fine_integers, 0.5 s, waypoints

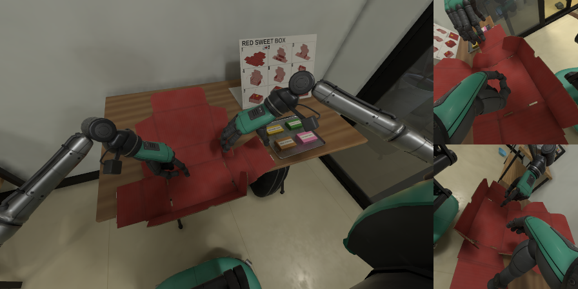R 421 -235 848, 0 -3 -100, 19 98 -3, 96, tips 15 -21 118, 21 107 123, 4 107 124, -12 108 121, -28 105 102. L 427 9 778, -19 2 -98, -7 100 4, 0, tips 33 -78 94, 28 -109 122, 5 -40 64, -10 -37 59, -22 -37 54. Base. Head -20 41. Camera 153 -27 1245, 58 -25 -77, -33 -94 6
42111,-23533,84802,2996,31201,-522,9600,1512,-2063,11832,2091,10673,12346,429,10688,12447,-1224,10760,12062,-2835,10498,10175,42677,886,77838,1126,-29526,-464,0,3286,-7783,9427,2809,-10947,12153,548,-4027,6381,-968,-3739,5880,-2184,-3719,5437,0,0,0,-3413,7223

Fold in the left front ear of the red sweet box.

41987,-17586,83062,2665,30881,-1537,8845,1498,-477,12472,2083,9795,12560,334,9803,12547,-1219,9700,12171,-2804,9785,10574,40967,8943,78307,3064,-30744,3370,0,3318,-7848,9513,2830,-10988,12151,544,-4040,6437,-971,-3745,5871,-2166,-3721,5428,1,-11,2,-3409,7223
